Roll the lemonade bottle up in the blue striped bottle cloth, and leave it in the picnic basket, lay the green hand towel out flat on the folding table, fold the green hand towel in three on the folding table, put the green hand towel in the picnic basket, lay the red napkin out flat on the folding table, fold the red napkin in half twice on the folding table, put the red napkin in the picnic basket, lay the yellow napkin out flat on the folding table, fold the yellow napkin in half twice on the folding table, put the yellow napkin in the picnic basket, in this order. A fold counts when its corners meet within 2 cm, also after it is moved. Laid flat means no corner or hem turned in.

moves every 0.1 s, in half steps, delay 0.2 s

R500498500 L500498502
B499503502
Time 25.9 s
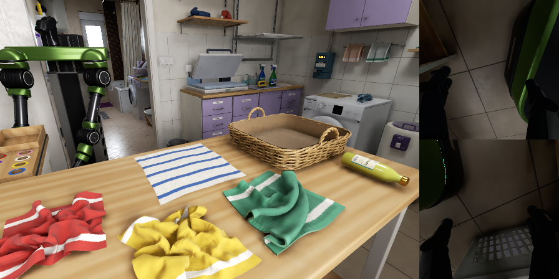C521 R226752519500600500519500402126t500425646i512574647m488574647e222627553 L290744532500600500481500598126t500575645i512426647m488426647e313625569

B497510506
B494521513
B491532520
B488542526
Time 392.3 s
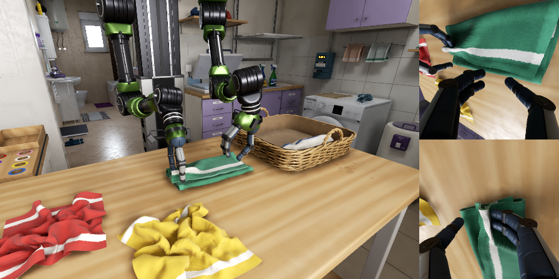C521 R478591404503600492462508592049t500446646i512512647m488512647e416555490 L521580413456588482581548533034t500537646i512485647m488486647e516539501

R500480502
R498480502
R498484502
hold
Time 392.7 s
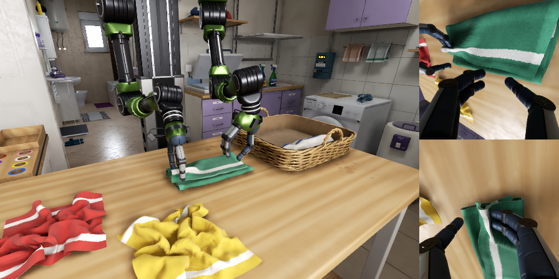C521 R478589404503600492462508592050t500445646i512512647m488512647e416555490 L521580413456588482581548533034t500537646i512485647m488486647e516539501

hold
R500498502
R500498502
hold
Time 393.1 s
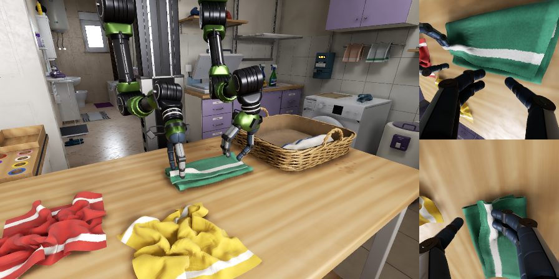C521 R478588404503600492462508592049t500445646i512512647m488512647e416555490 L521580413456588482581548533034t500537646i512485647m488486647e516539501

R500498502t500504500i500511500m500511500
R502498500504498501500t500512500
R504498497509496503500t500512500
R505498495511494504500t500512500
R505496495511492504500t500512500
R505496495511492506500t500512500
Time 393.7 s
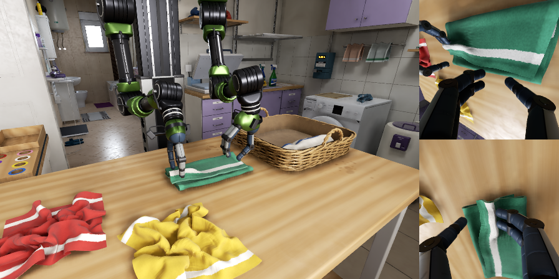C521 R478588404503600494462507592050t500454646i512521647m488521647e417555489 L521580413456588482581548533034t500537646i512485647m488486647e516539501

R505496495511492504500t500512500
R504496497509494505500t500512500
Rt500506498i500495498m500494498
Rt500503500i500501500m500501500
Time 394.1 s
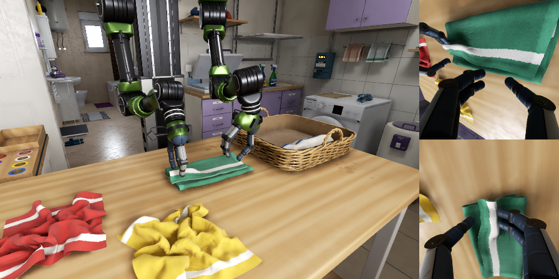C521 R479588403500600500458500591038t500468646i512523647m488523647e420554485 L521580413456588482581548533034t500537646i512485647m488486647e516539501

Rt500505499i500497499m500497499
Rt500513497i500492498m500492498
Rt500501500i500499500m500499500
Rt500497501i500504501m500504501
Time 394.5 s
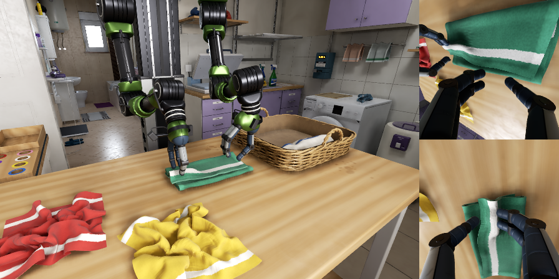C521 R480587403499600503456497590029t500475645i512521646m488521646e421554483 L521580413456588482581548533034t500537646i512485647m488486647e516539501

hold
R500500502
R500506502
R498510502
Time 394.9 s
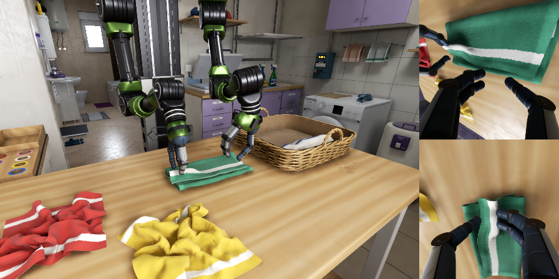C521 R480587403499600503456497590027t500477645i512521646m488521646e421554483 L521580413456588482581548533034t500537646i512485647m488486647e516539501

R498514502
R498516502
R500516502
R500516502
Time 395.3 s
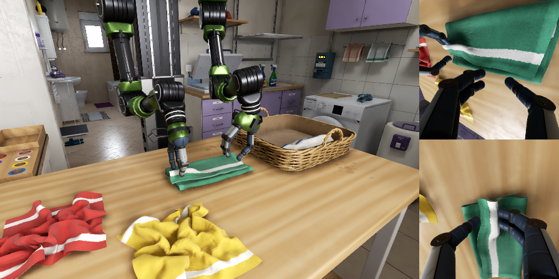C521 R480589403499600503456497590030t500476645i512523646m488523646e421554483 L521580413456588482581548533034t500537646i512485647m488486647e516539501

R500516502
R500516502
R498512502
hold
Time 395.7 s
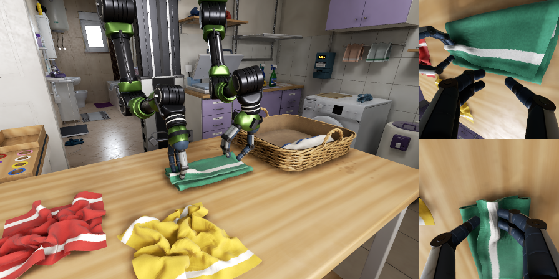C521 R480592403499600503456497590030t500476645i512523646m488523646e421554484 L521580413456588482581548533034t500537646i512485647m488486647e516539501

hold
hold
hold
Rt500504500i500496500m500495500
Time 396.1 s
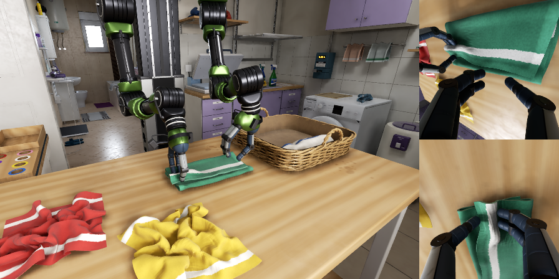C521 R479593403499600503456497590030t500476645i512523646m488523646e420554484 L521580413456588482581548533034t500537646i512485647m488486647e516539501

hold
Rt500504500i500496500
Rt500504500i500496500m500495500
Rt500504500i500496500m500495500
Rt500504500i500496500m500495500
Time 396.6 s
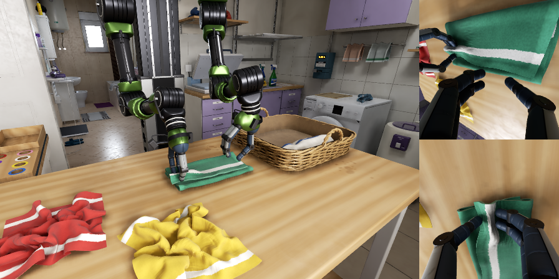C521 R479593403499600503456497590022t500480645i512519646m488518646e420554484 L521580413456588482581548533034t500537646i512485647m488486647e516539501

Rt500504500i500496500m500495500
Rt500504500i500495500m500495500
Rt500504500i500495500m500495500
Rt500505500i500495500m500495500
